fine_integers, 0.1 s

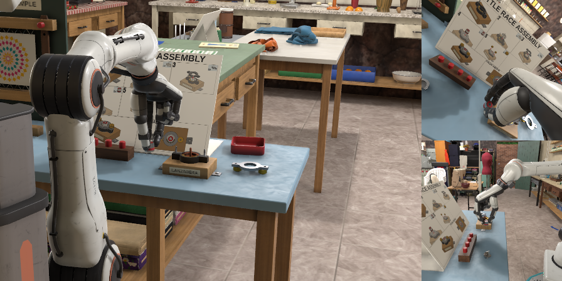R 516 198 879, 0 -1 -100, 96 28 -1, 13, tips 22 47 176, 34 81 178, 8 82 178, -14 60 80, -31 59 73. Base. Camera -699 -725 1334, 82 50 -29, 53 -85 3
51640,19803,87928,18841,25039,-200,1348,2174,4676,17641,3440,8128,17838,849,8181,17753,-1407,5968,7993,-3115,5916,7259,0,0,0

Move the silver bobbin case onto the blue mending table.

51119,20811,84269,18852,25126,-106,13,2265,6070,17227,3245,7286,17535,835,7524,17457,-1431,6120,7950,-3065,5915,7263,-13,0,1
